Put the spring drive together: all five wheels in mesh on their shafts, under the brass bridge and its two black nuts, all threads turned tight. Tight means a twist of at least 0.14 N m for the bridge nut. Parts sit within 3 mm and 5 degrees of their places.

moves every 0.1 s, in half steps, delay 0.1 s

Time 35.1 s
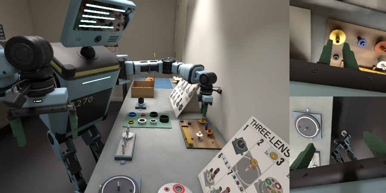C520 R441566345500600500404500471110e368536342 L589613479500600500494500400024e542549540

Le499468494
Le497464493
Le497466492
Le498466488
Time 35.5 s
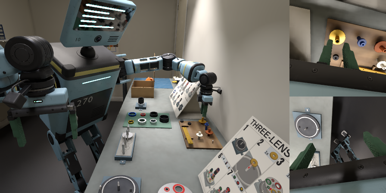C520 R441566345500600500404500471110e368536342 L589614479500600500494500400024e541542538

Le498468488
Re498496502 L500500498e496466483
Le497468479
Le495468481
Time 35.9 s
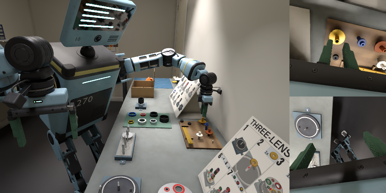C520 R441567344500600500404500471110e367536342 L589614479500600500494500400024e541537536

Le493464479
Le495472479
Le496480483
hold
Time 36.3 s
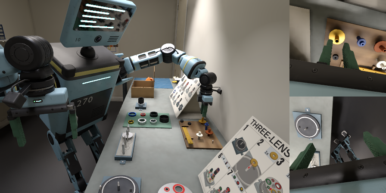C520 R441566344500600500404500471110e367536342 L589614479500600500494500400024e540530531

hold
hold
L499518504
L499536504500500502500e509532507
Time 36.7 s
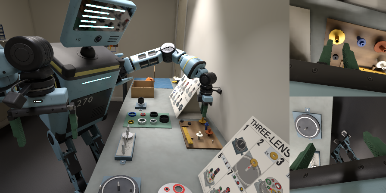C520 R441566345500600500404500471110e367536342 L589614479500600500494500400024e539529530

L501540504e511540510
Re502506498 L502534502e507532509
L500518500e503520508
Le501510506
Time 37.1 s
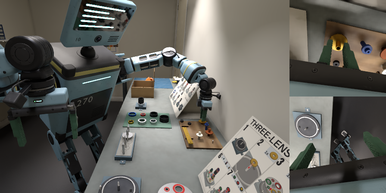C520 R441567345500600500404500471110e368536342 L589622480499600500494500400024e541535532

L500498498
L500502500500500500476
hold
hold
